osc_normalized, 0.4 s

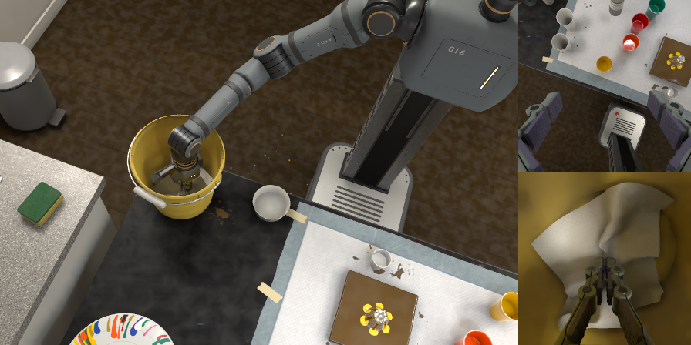R 460 -569 34, 11 1 -99, -60 -79 -7, 2. L 389 330 457, 39 14 -91, 35 -94 1, 106. Camera 983 -284 1346, -44 -7 -89, -33 94 9

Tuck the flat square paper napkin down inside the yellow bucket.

[0.001, 0.002, -0.002, 0.000, 0.000, 0.000, 0.20, 0.000, 0.000, 0.000, 0.000, 0.000, 0.000, -1.00]
